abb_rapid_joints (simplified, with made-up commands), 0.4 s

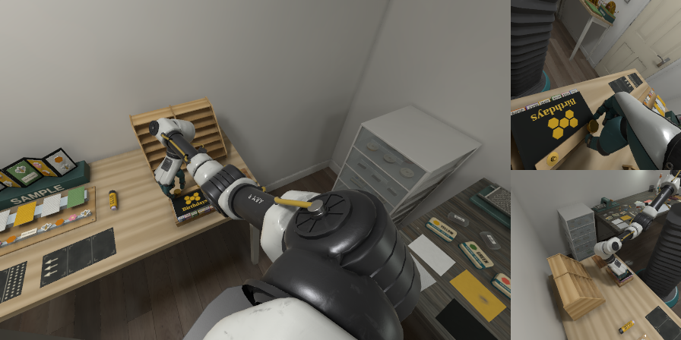R joints 47 16 49 48 -103 -96, 538 -283 80, 0 0 -100, -4 100 0, 19, tips 15 23 124, 15 70 125, 6 43 74, -10 40 66, -21 39 60. Torso joints 459. Base. Head -55 48. Camera 38 -69 710, 39 -55 -74, -82 -58 0
MoveAbsJ [46.9,16.1,49.1,47.8,-103.5,-96.1], v10, fine, tool0;
g_MoveTo 18.7;
Set_thumb [14.8,23.2,124.4];
Set_index [15.1,70.5,125.4];
Set_middle [6.3,43.3,73.8];
Set_ring [-10.1,40.4,65.9];
Set_little [-21.3,38.7,59.7];
Set_torso [459.1];
Set_base [0.0,0.0,0.0];
Set_head [-54.8,47.9];

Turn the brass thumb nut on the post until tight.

MoveAbsJ [45.8,16.3,51.0,48.5,-102.8,-93.7], v20, fine, tool0;
g_MoveTo 7.2;
Set_thumb [14.9,31.2,124.4];
Set_index [15.2,62.1,125.5];
Set_middle [6.2,43.3,73.7];
Set_ring [-10.2,40.4,65.5];
Set_little [-21.0,38.7,59.7];
Set_base [0.1,0.2,0.0];
